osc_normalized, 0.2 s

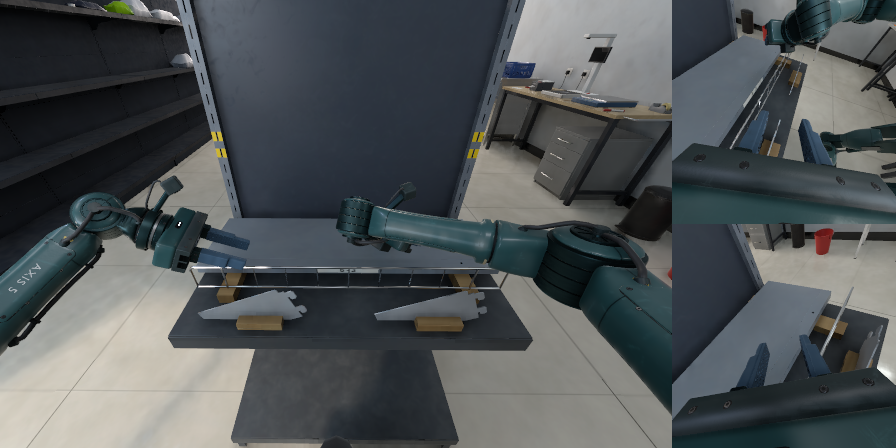R 601 -168 166, 52 -64 -56, -78 -63 0, 43. L 484 176 213, 14 -87 -47, -99 -15 0, 43. Base. Head 0 34. Camera 118 0 528, 83 0 -56, 0 -100 0

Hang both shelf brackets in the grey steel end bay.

[-0.125, -0.067, -0.038, 0.000, -0.005, -0.227, 0.24, 0.021, 0.042, -0.103, 0.036, 0.001, -0.050, 0.25, 0.000, 0.000, 0.000, 0.000, 0.000]
